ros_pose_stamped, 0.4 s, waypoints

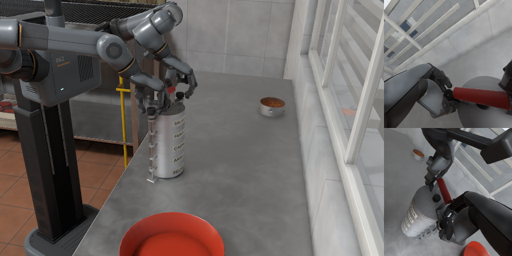R 575 -113 267, 0 1 -100, 74 68 0, 32, tips 17 22 124, 26 71 125, 6 71 125, -13 40 66. L 581 36 268, 0 0 -100, -79 -61 0, 31, tips 17 -23 123, 26 -71 125, 6 -71 124, -13 -40 65. Base. Camera 1217 -934 764, -45 75 -47, 85 53 3
right_pose: {position: {x: 0.5753, y: -0.1128, z: 0.2672}, orientation: {x: -0.402, y: -0.916, z: -0.003, w: 0.002}}
right_gripper: {position: 0.0319}
right_thumb: {thumb_x: 0.0168, thumb_y: 0.0225, thumb_z: 0.1238}
right_index: {index_x: 0.0257, index_y: 0.0710, index_z: 0.1249}
right_middle: {middle_x: 0.0056, middle_y: 0.0707, middle_z: 0.1246}
right_ring: {ring_x: -0.0131, ring_y: 0.0404, ring_z: 0.0662}
left_pose: {position: {x: 0.5810, y: 0.0356, z: 0.2677}, orientation: {x: 0.897, y: -0.441, z: 0.001, w: 0.000}}
left_gripper: {position: 0.0314}
left_thumb: {thumb_x: 0.0170, thumb_y: -0.0229, thumb_z: 0.1230}
left_index: {index_x: 0.0257, index_y: -0.0710, index_z: 0.1245}
left_middle: {middle_x: 0.0056, middle_y: -0.0705, middle_z: 0.1241}
left_ring: {ring_x: -0.0131, ring_y: -0.0403, ring_z: 0.0654}
base: {forward: 0.0000, left: 0.0000, turn_left: 0.000}

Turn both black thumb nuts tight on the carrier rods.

right_pose: {position: {x: 0.5748, y: -0.1116, z: 0.2680}, orientation: {x: -0.404, y: -0.915, z: -0.002, w: 0.001}}
right_gripper: {position: 0.0322}
right_thumb: {thumb_x: 0.0168, thumb_y: 0.0226, thumb_z: 0.1238}
right_index: {index_x: 0.0262, index_y: 0.0705, index_z: 0.1248}
right_middle: {middle_x: 0.0056, middle_y: 0.0708, middle_z: 0.1245}
right_ring: {ring_x: -0.0132, ring_y: 0.0404, ring_z: 0.0664}
left_pose: {position: {x: 0.5802, y: 0.0362, z: 0.2682}, orientation: {x: 0.900, y: -0.436, z: 0.000, w: -0.001}}
left_gripper: {position: 0.0315}
left_thumb: {thumb_x: 0.0170, thumb_y: -0.0226, thumb_z: 0.1230}
left_index: {index_x: 0.0256, index_y: -0.0707, index_z: 0.1245}
left_middle: {middle_x: 0.0056, middle_y: -0.0712, middle_z: 0.1249}
left_ring: {ring_x: -0.0133, ring_y: -0.0404, ring_z: 0.0659}
